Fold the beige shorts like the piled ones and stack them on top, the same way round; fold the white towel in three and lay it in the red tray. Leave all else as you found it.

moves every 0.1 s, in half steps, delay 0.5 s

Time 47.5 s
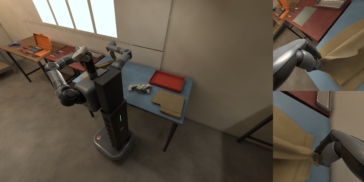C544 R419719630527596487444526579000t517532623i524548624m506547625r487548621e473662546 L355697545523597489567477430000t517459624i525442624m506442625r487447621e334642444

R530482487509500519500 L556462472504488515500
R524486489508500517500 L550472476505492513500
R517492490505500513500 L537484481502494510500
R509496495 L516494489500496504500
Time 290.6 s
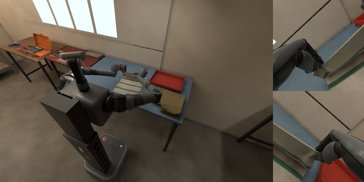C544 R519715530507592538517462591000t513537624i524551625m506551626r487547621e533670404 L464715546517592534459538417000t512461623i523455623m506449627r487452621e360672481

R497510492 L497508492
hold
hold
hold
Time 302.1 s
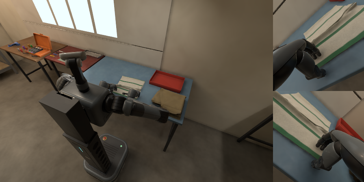C544 R495740462502600506531494595045t516516623i526578625m506578624r485578621e541676365 L436740484503600506460507409044t517484623i526423624m506423624r485422621e334683467

R500508500495500502500t499501500 L499508502497498503500i500499501m500499501
Rm500500501 Lt500501500
hold
hold
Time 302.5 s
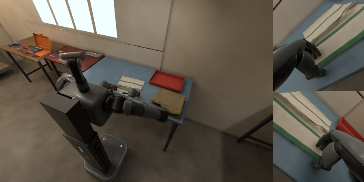C544 R495740462501600503531496595045t518515623i526577625m506577624r485578621e541676366 L436740484502600503460503409044t517484624i526423624m506423624r485422621e335683467

L499508502497500501500
Lt500499500m500499501
Rm500501501
Li500498500
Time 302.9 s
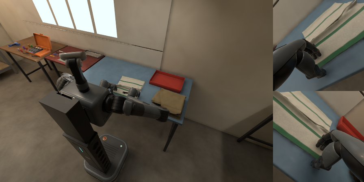C544 R495740462501600502531498595044t517516624i526577624m506577624r485578621e541675367 L436740484501600502460502408045t517484624i526423625m506423624r485422621e335683468

hold
R500508500498500499500t500505500i500495500m500495500r500495500 Lt499494500i499505500m500505501r500505500
R502508501500500500500 L499508502500500500500m500505500
R503508503502500501500m500495500r500495500 L500508504503500499500m500505500r500505500
Rt500504500i500495500m500495500r500495500 L500508504t500495500i499506500m500506500r500505500
R501506503i500496500m500495500r500495500 L500508504t500494500i499506500m500505500r500505500
R502506505t500504500i500496500m500495500r500495500 L502508505i499507500m500505500r500505500
R502508505t500504500i500495500m500496500r500495500 L502506505t500493499i499507499m500505500r500505500
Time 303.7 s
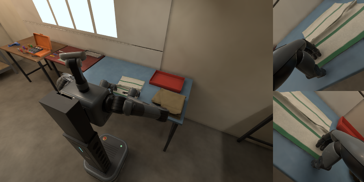C544 R495740462501600502531497595041t517518623i526576625m506575625r485576621e541676367 L436740484501600502460502408041t517482624i526425625m506424625r485425621e335683468

R503508503t500504500i500496500m500496500r500495500 L499506506t501493499i499507499m500505500r500505500
R503506503t500504500i500496500m500496500r500495500 L500506504i499507499m500505500r500505500
R503508503t500505500i500496500m500496501r500495500 L502506505t500496500m500505500r500505500
R503508503t500504500i500496500m500496501r500495500 L502506505t500497500i500504500m500504500r500505500
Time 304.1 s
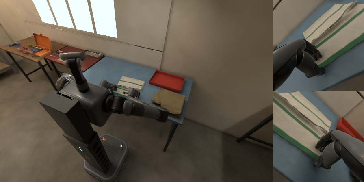C544 R495740463501600504531496595031t517523624i526570625m506569624r485569621e541676367 L437740485502600503460504408030t516477624i525431625m506431625r485431621e335683468

R503508503t500505500i500496500m500496500r500495500 L500508504t500496500i500504500m500504500r500505500
R503508503t500505500i500496500m500495500r500495500 L500506504t500496500m500504501r500505500
R503508503t500505500i500496500m500496500r500495500 L500506504t500495500i500504500m500504501r500505500
R503506503t500505500i500496501m500496501r500495500 L502508505t500495500i500504500m500504500r500505500
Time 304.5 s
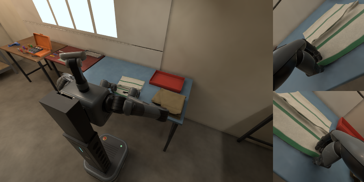C544 R496740464501600504531496595022t517527624i525566624m506564624r486564621e541676367 L437740486502600503460504408016t517470623i525439624m506437624r486437621e336683468

R504508502t500505500i500496501m500496501r500495500 L502508505t500495500i500504500m500505500r500505500
R504508502t500505500i500495500m500496500r500495500 Lt500494500i500504501r500505500
Rt500506500i499493500m500495500r500495500 L499506502t500497499i500504500m500504500r500505500
Rt500507499i499493499m500495500r500495500 L499508502i499506499m500505500r500505500
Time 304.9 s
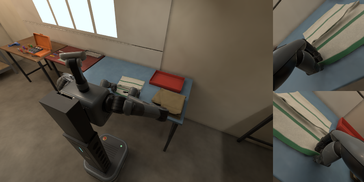C544 R496740466501600504531496595011t517532624i525561624m506559624r486558621e540676368 L438740487502600503460504408007t517466624i524443624m506443624r487443621e336683468

Rt500503499i499492499m500495500 Li500502499m500505500
Rt500506498i500496498 Lt501492498i500503499m500500499
Rt501518495i499490497m500496498 L498508499t502481495i499509497m500501498
R502508496t503530489i499486494m500494496 Lt504470490i499515494m500504497
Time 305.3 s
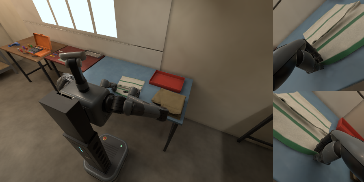C544 R496740466501600504531496595004t517535624i524556625m506554625r487552621e540676369 L438740488502600504460504408003t516466625i524447625m506447625r487449621e336683468

Rt504538484i498482492m500491495 Lt505464484i498519491m500507496
Lt505465485
Rm500490495
hold
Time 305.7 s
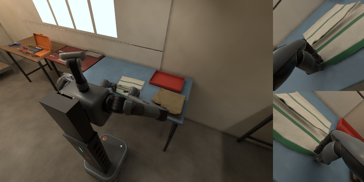C544 R496740466501600504531496595002t517533625i524551625m506552625r487548621e540676369 L438740488502600503460504408002t516468625i524450625m506450624r487453621e336683468

hold
R504500502498498499500 L500498500
R507490505498496499500 L500488500
R510476513498494499500 L504474502
R511464516500492500500 L503462503
R511460516500490500500 L503458503499498502500
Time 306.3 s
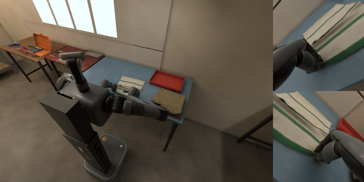C544 R496740466501600504531496595000t517536625i524552625m506553625r487548621e540676369 L438740488502600503460504408000t516465624i524449625m506449624r487453621e336683468

R510460517500492500500i498480491 L504458506
R511460520498494499500 L504460511
R510462522497498501500m500489494 L504462515497500501500
R508464523497500501500 L507464520e507476514
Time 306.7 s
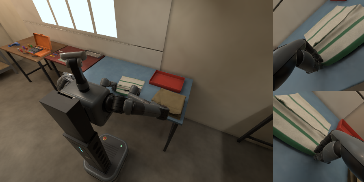C544 R498736468501600503528497596000t516536625i524552625m506553625r487547621e541674369 L439736488502600503460503408000t516465624i524449625m506449624r487453621e337682469

R508464523497500501500 L507464525497500503500
R508466523496500500500 L508466527
R509466525496500500500 L510466528497500501500
R510466528496500500500 L509468530495500502500
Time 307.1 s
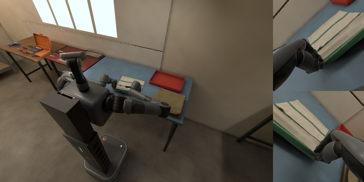C544 R500727472501600502523498597000t516537625i524552625m506553625r487547621e543669371 L439727490501600502461502408000t516465624i524449625m506449624r487453621e337679471

R509470530495500502500 L509468530495500502500
R510472533493500501500e498482534 L510470533495500502500
R512472533494500499500e497486533 L512474533492500503500
R512476538493500501500e493494536 L512478538492500503500
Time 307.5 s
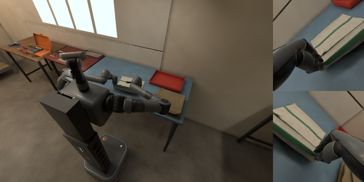C544 R501720477500600499523501597000t516537625i524552625m506553625r487547621e543666375 L441719495499600500461500408000t516465624i524449625m506449624r487453621e339674474

R512484538493500501500e492494540 L511484540495500502500
R513490540493500501500 L513488540495500502500
R514492543493500501500 L512492542492500503500
R514494543493500501500 L514496543492500503500e526486511
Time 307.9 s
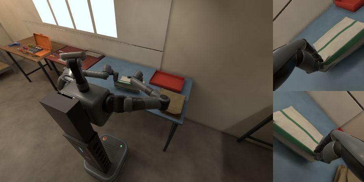C544 R504713484499600495523505597000t516537625i524552625m506553625r487547621e543663382 L443713502498600495461495408000t516465624i524449625m506449624r487453621e342671476

R514498543493500501500 L514498543494500504500
R513506540493500501500 L513506540494500504500
R514514539493500501500 L511514540492500503500
R512520538493500501500 L512520538493500501500
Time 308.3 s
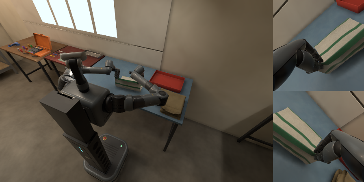C544 R506710493498599489523511597000t516537625i524552625m506553625r487547621e541662390 L446709510495599490461489408000t516465624i524449625m506449624r487453621e347669479

R513522536493500501500 L511524535495500502500
R512526533493500501500 L511528535494500504500
R512526533494500499500 L512526533495500502500
R512528533496500500500 L510528533495500502500
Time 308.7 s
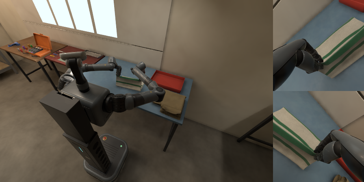C544 R509710502496598483523518596000t516537625i524552625m506553625r487547621e537662400 L449710520492598484462482409000t516465624i524449625m506449624r487453621e354667481

R511528531496500500500 L508530532495500502500
R510530528496500500500 L509532530495500502500
R510532528496500500500 L508534527495500502500
R508534527496500500500 L509534525
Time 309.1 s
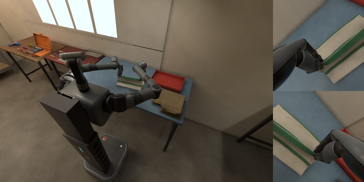C544 R512715510495597477522524594000t516537625i524551625m506553625r487547621e532664409 L452715528490597478462476410000t516465624i524449625m506449624r487453621e361668483

R507534525496500500500 L507534525497500501500
R507528518 L505528519497500501500
R506520511498500499500 L504520511497500501500
R502510505500500500500 L501510503
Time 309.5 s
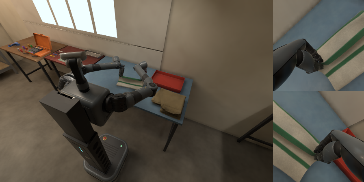C544 R514722516494596472522528593000t516537625i524551625m506553625r487547621e526665416 L454722534489596474463471412000t516465624i524449625m506449624r487453621e368669483

L499502502
L497500501
hold
hold
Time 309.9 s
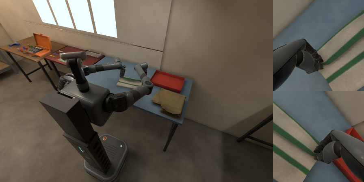C544 R516729521493595469522532592000t516537625i524551625m506553625r487547621e518667423 L455729539488595471463469412000t516465624i524449625m506449624r487453621e374671482

R501502503 L501504503
R502506505 L502508505
R503510508 L503510508
R504514511 L504514511
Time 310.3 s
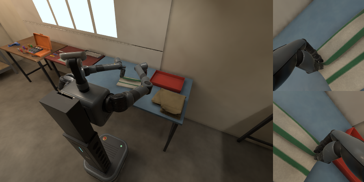C544 R516730521493595469522531592000t516537625i524551625m506553625r487547621e517668424 L455729539488595471463468413000t516465624i524449625m506449624r487453621e376671482

R503514512 L506516511
R503514512 L505516513
R503514512502498501500 L504514511
R503514512 L504514511
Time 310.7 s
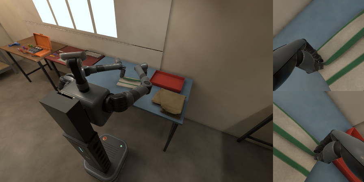C544 R516731522493595469522531592000t516537625i524551625m506553625r487547621e516668425 L456731540488595471463468412000t516465624i524449625m506449624r487453621e376672482

R502510510 L505512509503502499500
R502508505 L503508508
R501504503
hold
